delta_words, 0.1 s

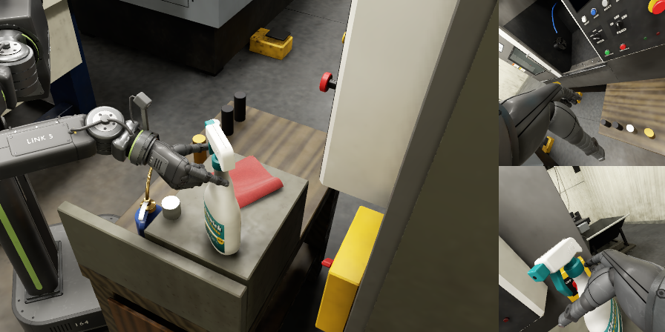R -48 605 629, 85 37 37, 39 2 -92, 62, tips 13 -11 103, 13 90 103, 5 37 61, -8 33 54, -18 33 48. L -157 457 1143, 0 100 0, -95 0 -30, 81, tips 13 10 103, 18 -89 104, 3 -90 105, -11 -90 102, -24 -88 86. Camera 1769, 2 69 72, 100 -3 0

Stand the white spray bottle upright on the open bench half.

R right 3 down 4 near 8 tipnear 1 close 1t500500500i500499500m500500501r500500501l501500501 L right 0 tipaway 0
